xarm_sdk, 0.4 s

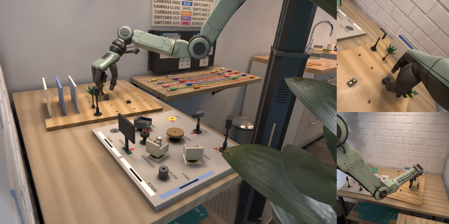R 632 259 74, 1 3 -100, 45 89 4, 21, tips 20 28 148, 20 85 150, 8 52 90, -13 48 80. Base. Camera 60 1111 397, 27 -88 -40, -95 -32 5
arm.set_servo_cartesian([631.8, 259.5, 74.0, 177.9, -0.2, 153.5])
arm.set_gripper_position(156)
arm.move_thumb(19.6, 28.1, 148.3)
arm.move_index(20.0, 84.6, 149.9)
arm.move_middle(8.2, 52.1, 89.6)
arm.move_ring(-13.4, 48.3, 79.8)
base.move(0.0, 0.0, 0.0)

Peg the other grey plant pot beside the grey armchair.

arm.set_servo_cartesian([631.6, 259.8, 63.5, 177.9, -0.1, 153.4])
arm.set_gripper_position(144)
arm.move_thumb(19.6, 30.1, 148.3)
arm.move_index(20.0, 81.6, 149.8)
arm.move_middle(8.1, 52.1, 89.7)
arm.move_ring(-13.4, 49.1, 79.1)
base.move(-0.1, 0.0, 0.0)
